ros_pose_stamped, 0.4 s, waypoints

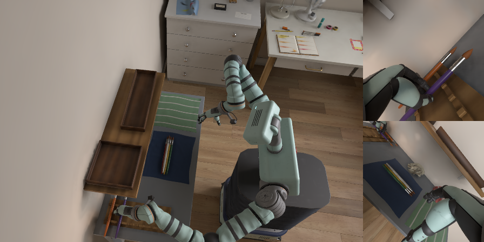R 429 -124 994, 0 0 -100, 100 0 0, 81, tips 13 -10 103, 18 89 104, 3 90 105. L 789 320 823, 31 -1 -95, -95 2 -31, 7, tips 13 -29 104, 17 -49 105, 3 -49 105. Base. Camera 523 629 2111, 3 -55 -83, -99 -12 4
right_pose: {position: {x: 0.4286, y: -0.1241, z: 0.9943}, orientation: {x: -0.707, y: -0.707, z: 0.001, w: 0.001}}
right_gripper: {position: 0.0806}
right_thumb: {thumb_x: 0.0126, thumb_y: -0.0103, thumb_z: 0.1033}
right_index: {index_x: 0.0178, index_y: 0.0890, index_z: 0.1043}
right_middle: {middle_x: 0.0034, middle_y: 0.0896, middle_z: 0.1053}
left_pose: {position: {x: 0.7894, y: 0.3199, z: 0.8234}, orientation: {x: -0.690, y: 0.706, z: -0.112, w: 0.111}}
left_gripper: {position: 0.0073}
left_thumb: {thumb_x: 0.0127, thumb_y: -0.0292, thumb_z: 0.1043}
left_index: {index_x: 0.0174, index_y: -0.0487, index_z: 0.1050}
left_middle: {middle_x: 0.0031, middle_y: -0.0495, middle_z: 0.1048}
base: {forward: 0.0000, left: 0.0000, turn_left: 0.000}

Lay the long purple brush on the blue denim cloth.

right_pose: {position: {x: 0.4284, y: -0.1242, z: 0.9945}, orientation: {x: -0.707, y: -0.707, z: 0.001, w: 0.000}}
left_pose: {position: {x: 0.7889, y: 0.3198, z: 0.8267}, orientation: {x: -0.690, y: 0.706, z: -0.113, w: 0.111}}
left_gripper: {position: 0.0000}
left_thumb: {thumb_x: 0.0137, thumb_y: -0.0401, thumb_z: 0.1009}
left_index: {index_x: 0.0173, index_y: -0.0422, index_z: 0.1030}
left_middle: {middle_x: 0.0032, middle_y: -0.0464, middle_z: 0.1038}
